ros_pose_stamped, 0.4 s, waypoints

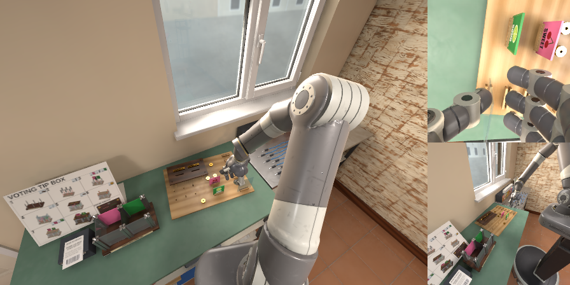R 514 -45 188, 10 4 -99, 95 30 11, 14, tips 0 -20 176, 30 18 178, 0 18 178, -30 18 178. Base. Camera 21 144 963, 71 -11 -70, -15 -99 0
pose: {position: {x: 0.5135, y: -0.0449, z: 0.1880}, orientation: {x: 0.588, y: 0.807, z: 0.044, w: 0.030}}
gripper: {position: 0.0142}
thumb: {thumb_x: 0.0000, thumb_y: -0.0198, thumb_z: 0.1756}
index: {index_x: 0.0303, index_y: 0.0179, index_z: 0.1778}
middle: {middle_x: 0.0000, middle_y: 0.0178, middle_z: 0.1780}
ring: {ring_x: -0.0303, ring_y: 0.0176, ring_z: 0.1781}
base: {forward: 0.0000, left: 0.0000, turn_left: 0.000}

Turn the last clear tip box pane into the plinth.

pose: {position: {x: 0.5339, y: -0.1296, z: 0.1716}, orientation: {x: 0.631, y: 0.774, z: 0.044, w: 0.036}}
gripper: {position: 0.0144}
thumb: {thumb_x: 0.0000, thumb_y: -0.0204, thumb_z: 0.1755}
index: {index_x: 0.0303, index_y: 0.0180, index_z: 0.1778}
middle: {middle_x: 0.0000, middle_y: 0.0179, middle_z: 0.1779}
ring: {ring_x: -0.0303, ring_y: 0.0177, ring_z: 0.1780}
